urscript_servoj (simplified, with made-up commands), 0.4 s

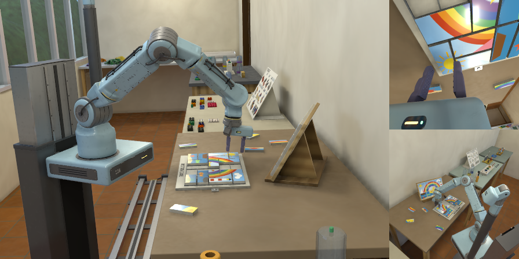R joints 6 50 40 99 -54 62 -81, 542 168 49, -11 -5 -99, -90 -41 12, 41. Torso joints 540. Base. Camera 1148 -1311 532, -44 86 -25, 90 44 -4
servoj([0.1108, 0.8714, 0.6926, 1.7290, -0.9497, 1.0881, -1.4118])
rq_move(110)
set_torso([0.540])
set_base([0.000, 0.000, 0.0000])

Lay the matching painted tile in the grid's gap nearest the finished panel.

servoj([-0.0499, 0.8816, 0.6293, 1.5853, -0.8783, 1.1136, -1.0691])
set_base([0.000, 0.000, 0.0002])
